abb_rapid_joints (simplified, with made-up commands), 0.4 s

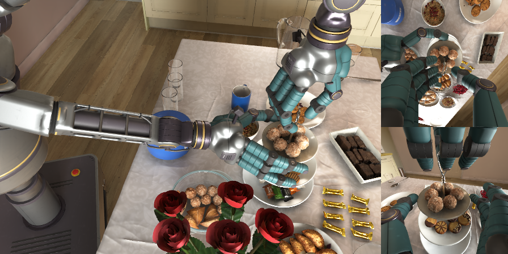R joints -55 117 47 33 -38 -15 62, 344 969 964, 15 97 -21, 99 -15 0, 158, tips 0 -96 232, 37 125 232, 0 90 234, -37 124 232. L joints 65 38 -2 54 -8 70 -155, 347 994 1082, -1 0 -100, 0 100 0, 40, tips 0 35 232, 37 -33 234, 0 -33 235, -37 -32 235. Torso joints 173. Camera 870 582 1705, -65 13 -75, 22 98 -2
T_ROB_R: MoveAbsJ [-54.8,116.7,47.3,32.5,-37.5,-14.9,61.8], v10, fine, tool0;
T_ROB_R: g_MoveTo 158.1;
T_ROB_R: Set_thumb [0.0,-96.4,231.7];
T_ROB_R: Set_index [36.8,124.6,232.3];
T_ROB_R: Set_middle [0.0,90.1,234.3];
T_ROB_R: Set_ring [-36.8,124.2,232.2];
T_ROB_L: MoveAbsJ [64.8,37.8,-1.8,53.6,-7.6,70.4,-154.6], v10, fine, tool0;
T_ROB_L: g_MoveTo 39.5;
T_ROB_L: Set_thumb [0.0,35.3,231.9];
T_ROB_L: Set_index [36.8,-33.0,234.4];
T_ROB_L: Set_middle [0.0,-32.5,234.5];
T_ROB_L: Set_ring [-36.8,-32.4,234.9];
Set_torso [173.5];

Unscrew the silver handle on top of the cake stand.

T_ROB_R: MoveAbsJ [-54.9,116.7,47.4,32.4,-37.6,-14.8,61.9], v10, fine, tool0;
T_ROB_R: g_MoveTo 143.4;
T_ROB_R: Set_thumb [0.0,-87.0,233.0];
T_ROB_R: Set_index [36.9,125.1,232.0];
T_ROB_R: Set_middle [0.0,76.0,235.6];
T_ROB_R: Set_ring [-36.9,123.8,232.4];
T_ROB_L: MoveAbsJ [65.6,37.3,-0.2,54.5,-8.9,69.5,-163.0], v20, fine, tool0;
T_ROB_L: g_MoveTo 24.0;
T_ROB_L: Set_thumb [0.0,27.1,231.9];
T_ROB_L: Set_index [36.9,-25.8,234.4];
T_ROB_L: Set_middle [0.0,-24.3,234.5];
T_ROB_L: Set_ring [-36.9,-22.7,234.9];
